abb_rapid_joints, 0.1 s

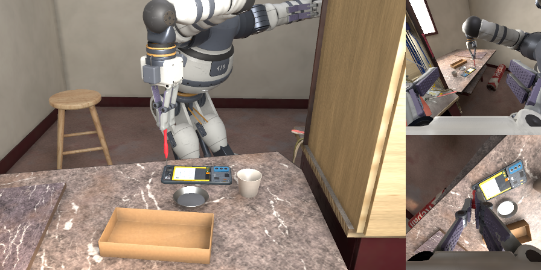R joints 142 -10 -83 105 67 -82 -16, 340 -463 131, 0 0 -100, 97 25 0, 5. L joints 141 73 78 120 0 -48 94, 348 88 328, -5 -100 -7, -99 6 -16, 120. Torso joints 344. Camera 971 -960 461, -65 64 -42, 70 71 1
T_ROB_R: MoveAbsJ [142.0,-10.4,-83.2,104.5,66.6,-82.4,-15.5], vmax, fine, tool0;
T_ROB_R: g_MoveTo 5.5;
T_ROB_L: MoveAbsJ [141.2,73.4,78.4,119.8,0.1,-47.7,93.8], vmax, fine, tool0;
T_ROB_L: g_MoveTo 120.0;
Set_torso [343.7];

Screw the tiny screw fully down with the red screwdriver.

T_ROB_R: MoveAbsJ [138.9,-10.9,-86.0,105.0,69.3,-85.0,13.6], vmax, fine, tool0;
T_ROB_R: g_MoveTo 7.0;
T_ROB_L: MoveAbsJ [141.1,73.3,78.4,119.8,0.1,-47.7,93.7], vmax, fine, tool0;
